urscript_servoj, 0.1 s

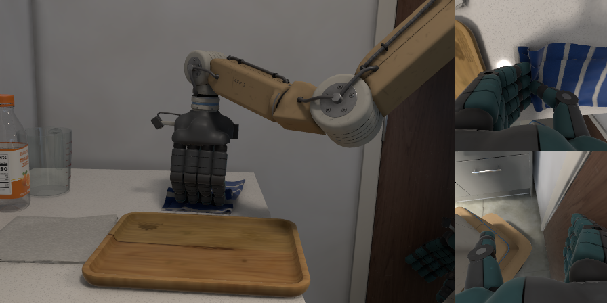R joints -24 8 65 80 -34 -15, 231 -226 621, 51 41 -75, 61 -80 -3, 156, tips 0 -96 181, 43 93 184, 14 93 184, -14 93 184, -43 93 184. L joints 27 30 78 27 -105 126, 538 420 947, -1 4 -100, 58 -82 -3, 0, tips 0 9 176, 43 -12 182, 14 -12 182, -14 -12 182, -43 -12 182. Torso joints 672. Camera -154 1108 1245, 65 -73 -21, -74 -67 3
servoj([-0.4125, 0.1363, 1.1336, 1.3999, -0.5985, -0.2654]) # right
rq_move(0) # right
set_thumb([0.000, -0.096, 0.181]) # right
set_index([0.043, 0.093, 0.184]) # right
set_middle([0.014, 0.093, 0.184]) # right
set_ring([-0.014, 0.093, 0.184]) # right
set_little([-0.043, 0.093, 0.184]) # right
servoj([0.4646, 0.5236, 1.3566, 0.4780, -1.8305, 2.2050]) # left
rq_move(255) # left
set_thumb([0.000, 0.009, 0.176]) # left
set_index([0.043, -0.012, 0.182]) # left
set_middle([0.014, -0.012, 0.182]) # left
set_ring([-0.014, -0.012, 0.182]) # left
set_little([-0.043, -0.012, 0.182]) # left
set_torso([0.672])

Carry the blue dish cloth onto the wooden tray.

servoj([-0.4132, 0.1363, 1.1337, 1.4008, -0.5982, -0.2668]) # right
servoj([0.4400, 0.5744, 1.4521, 0.5516, -1.8535, 2.2443]) # left
set_thumb([0.000, 0.001, 0.173]) # left
set_index([0.043, -0.007, 0.181]) # left
set_middle([0.014, -0.007, 0.181]) # left
set_ring([-0.014, -0.007, 0.181]) # left
set_little([-0.043, -0.007, 0.181]) # left
